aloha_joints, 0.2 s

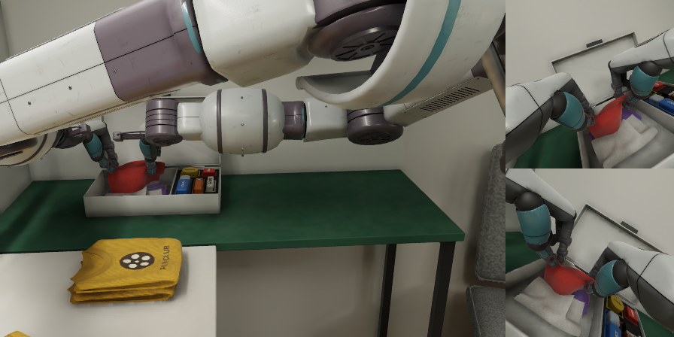R joints 74 -1 -76 69 -4 -78 86, 847 213 87, 37 -2 -93, 91 -22 36, 0, tips 21 49 154, 25 68 156, 9 56 78. L joints 79 49 -75 64 133 -32 -51, 883 308 97, 16 -42 -89, -80 47 -37, 0, tips 21 -49 154, 25 -67 156, 9 -55 84. Torso joints 516. Base. Camera -345 500 519, 84 -41 -35, -44 -90 -1
[1.371, 0.849, -1.306, 1.123, 2.316, -0.553, -0.895, 0.00, 0.021, -0.049, 0.154, 0.025, -0.067, 0.156, 0.009, -0.055, 0.084, 1.299, -0.020, -1.324, 1.199, -0.067, -1.360, 1.508, 0.00, 0.021, 0.049, 0.154, 0.025, 0.068, 0.156, 0.009, 0.056, 0.078, 0.516, 0.000, 0.000, 0.000]

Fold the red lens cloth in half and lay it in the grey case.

[1.349, 0.862, -1.294, 1.140, 2.319, -0.546, -0.907, 0.00, 0.022, -0.055, 0.152, 0.026, -0.058, 0.153, 0.009, -0.055, 0.084, 1.288, -0.023, -1.330, 1.203, -0.078, -1.365, 1.516, 0.00, 0.022, 0.061, 0.151, 0.027, 0.056, 0.152, 0.009, 0.055, 0.079, 0.516, 0.000, 0.000, 0.000]
